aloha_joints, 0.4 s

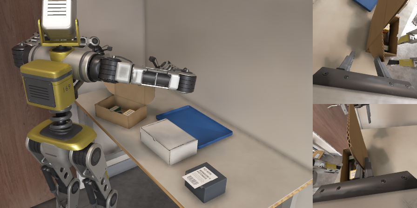R joints 65 68 -79 107 126 -45 -62, 435 -164 197, 16 80 -57, 97 -22 -4, 3. L joints 88 30 -98 72 123 -68 -69, 508 70 177, -16 -53 -83, -97 22 4, 58. Torso joints 462. Base. Camera -962 -825 865, 82 33 -46, 38 -93 1
[1.528, 0.529, -1.719, 1.263, 2.155, -1.181, -1.213, 0.53, 1.135, 1.196, -1.372, 1.865, 2.204, -0.788, -1.077, 0.02, 0.462, 0.000, 0.000, 0.000]

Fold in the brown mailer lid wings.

[1.401, 0.619, -1.650, 1.409, 2.312, -1.039, -1.305, 0.53, 1.138, 1.197, -1.374, 1.870, 2.197, -0.779, -1.061, 0.00, 0.461, 0.000, 0.000, 0.000]
